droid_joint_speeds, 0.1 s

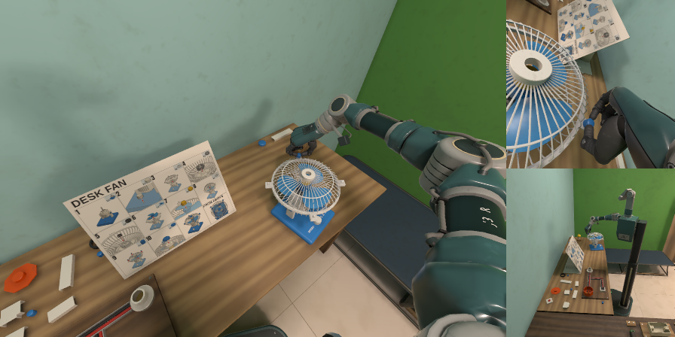R joints 77 51 -90 60 124 -63 -84, 622 -283 185, 9 -2 -100, 18 98 0, 3, tips 18 34 107, 18 60 108, 6 45 62, -10 43 56, -22 42 51. Torso joints 804. Base. Camera 131 -20 723, 65 -12 -75, -19 -98 0

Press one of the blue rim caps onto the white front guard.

[-0.04, -0.02, 0.01, -0.03, 0.00, 0.02, -0.03, 1.00, 0.000, -0.089, 0.030, -0.020, 0.080, 0.051, 0.000, 0.000, 0.000, 0.000, 0.000, 0.000, 0.000, 0.000, 0.000, 0.000, 0.000, 0.000, 0.00]
